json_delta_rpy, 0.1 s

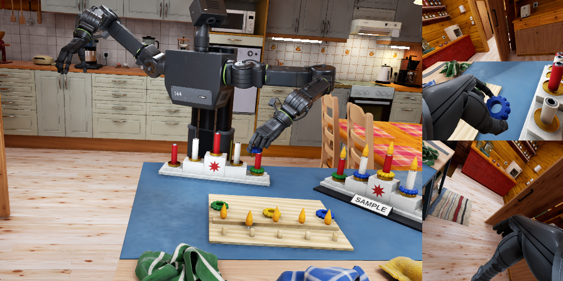R 493 -282 337, 0 0 -100, 100 0 0, 81, tips 13 -10 103, 18 89 104, 3 90 105, -11 90 102, -24 88 86. L 394 386 144, -10 -38 -92, -96 27 0, 31, tips 13 -8 105, 12 -68 105, 5 -37 53, -8 -34 48, -18 -34 44. Base. Camera 1519 724 480, -88 -39 -26, -42 91 7

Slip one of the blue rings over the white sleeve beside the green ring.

{"left": {"position": {"x": -10.0, "y": -14.5, "z": 4.3}, "rotation": {"roll": 0.0, "pitch": -0.1, "yaw": -1.2}, "grip": 0.21}}
